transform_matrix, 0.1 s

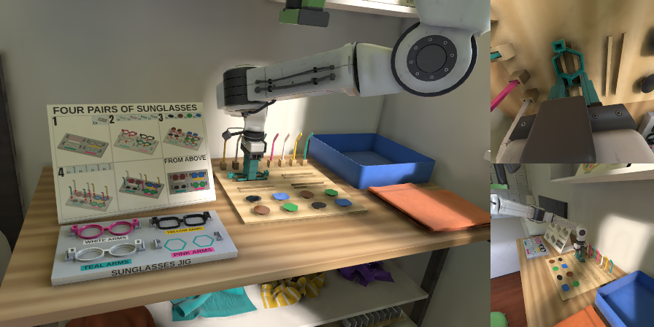R 885 128 32, -1 0 -100, -99 -11 1, 33. Base. Camera -172 419 508, 90 -23 -37, -21 -97 9
matrix: 0.111 -0.994 -0.006 0.885 -0.994 -0.111 0.001 0.128 -0.001 0.006 -1.000 0.032; gripper: 0.033
base: 0.000 0.000 0.000

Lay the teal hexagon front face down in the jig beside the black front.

matrix: 0.111 -0.994 -0.006 0.884 -0.994 -0.111 0.000 0.128 -0.001 0.006 -1.000 0.035; gripper: 0.030
